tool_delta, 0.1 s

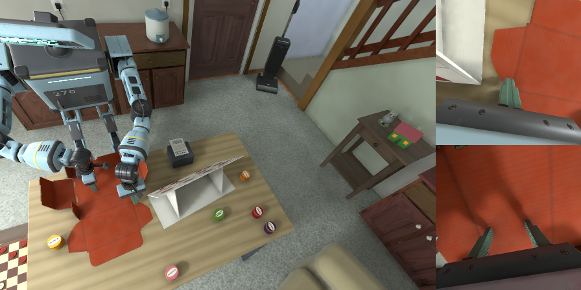R -438 1061 531, 1 100 0, 45 0 -89, 68. L -219 1040 442, 9 98 -18, -89 0 -46, 0. Base. Camera 1075, 13 78 62, 99 -17 0

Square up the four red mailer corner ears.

R493500511500498501500 L501501501500500500500
